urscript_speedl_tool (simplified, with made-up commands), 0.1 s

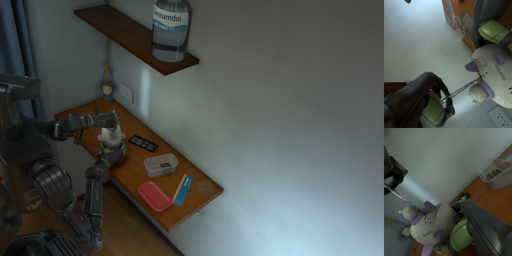R -227 1191 1293, -30 11 95, 95 3 30, 73, tips 16 3 125, 21 92 126, 4 90 125, -12 85 121, -28 104 102. L -225 1029 1313, 21 17 96, -97 -6 23, 0, tips 19 -35 107, 19 -52 107, 7 -46 63, -10 -44 55, -22 -42 50. Base. Camera 1271, 9 62 78, 99 -14 0

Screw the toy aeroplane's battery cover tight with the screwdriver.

right: speedl(in_tool([0.000, 0.000, 0.000, 0.00, 0.00, 0.00]), a=5)
right: rq_move(101)
right: set_thumb([0.000, 0.000, 0.000])
right: set_index([0.000, 0.000, 0.000])
right: set_middle([0.000, 0.000, 0.000])
right: set_ring([0.000, 0.000, 0.000])
right: set_little([0.000, 0.000, 0.000])
left: speedl(in_tool([0.008, 0.000, 0.000, -0.36, -0.02, -0.06]), a=5)
left: rq_move(255)
left: set_thumb([0.000, 0.000, 0.000])
left: set_index([0.000, 0.000, 0.000])
left: set_middle([0.000, 0.000, 0.000])
left: set_ring([0.000, 0.000, 0.000])
left: set_little([0.000, 0.000, 0.000])
set_base([0.000, 0.000, 0.00])
